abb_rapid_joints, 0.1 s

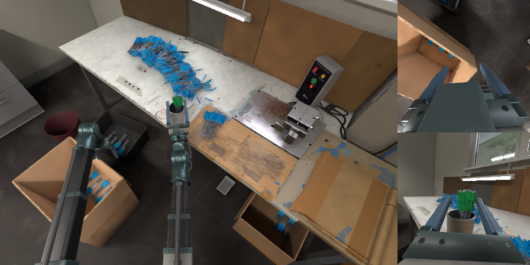R joints 4 77 99 -17 18 -162, 853 -208 888, 96 2 29, 2 -100 1, 62. L joints 0 181 161 0 -90 0, 793 170 581, 0 0 -100, 0 -100 0, 80. Torso joints 331. Camera 236 -226 1571, 56 -8 -83, -10 -99 2
T_ROB_R: MoveAbsJ [4.2,76.9,98.9,-17.3,17.6,-162.2], vmax, fine, tool0;
T_ROB_R: g_MoveTo 62.0;
T_ROB_L: MoveAbsJ [0.0,181.1,160.5,-0.1,-90.0,0.1], vmax, fine, tool0;
T_ROB_L: g_MoveTo 80.0;
Set_torso [331.3];

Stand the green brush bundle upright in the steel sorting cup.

T_ROB_R: MoveAbsJ [4.2,75.3,97.2,-17.4,17.5,-162.1], vmax, fine, tool0;
